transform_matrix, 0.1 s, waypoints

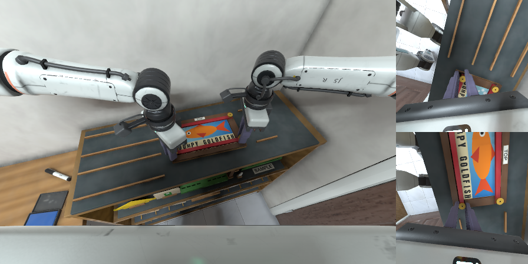R 439 -158 46, 0 -2 -100, 100 -5 0, 20. L 371 90 47, 0 2 -100, 74 67 2, 17. Base. Head 0 54. Camera 143 0 487, 58 0 -81, 0 -100 0
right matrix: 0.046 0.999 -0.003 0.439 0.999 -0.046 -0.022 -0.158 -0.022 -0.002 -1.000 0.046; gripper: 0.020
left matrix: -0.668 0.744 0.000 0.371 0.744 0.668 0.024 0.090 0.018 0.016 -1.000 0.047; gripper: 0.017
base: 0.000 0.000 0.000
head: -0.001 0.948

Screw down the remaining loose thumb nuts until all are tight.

right matrix: 0.047 0.999 -0.004 0.436 0.999 -0.047 -0.002 -0.151 -0.002 -0.004 -1.000 0.047; gripper: 0.013
left matrix: -0.528 0.850 0.004 0.371 0.850 0.528 0.000 0.082 -0.002 0.003 -1.000 0.048; gripper: 0.013
head: -0.003 0.946
